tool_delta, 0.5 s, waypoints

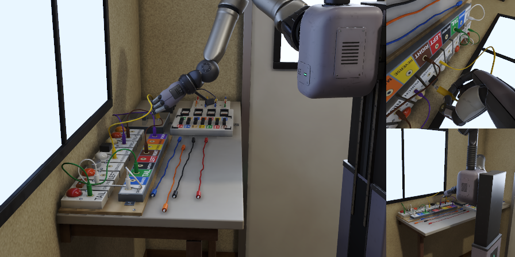R -117 405 1578, -68 57 46, -48 13 -87, 0, tips 15 31 90, 15 50 91, 5 37 53, -8 36 47. Base. Camera 543, 0 28 96, 100 0 0

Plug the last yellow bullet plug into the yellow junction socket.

R541518556503488524500t500508496i501492496m500500500r500500500
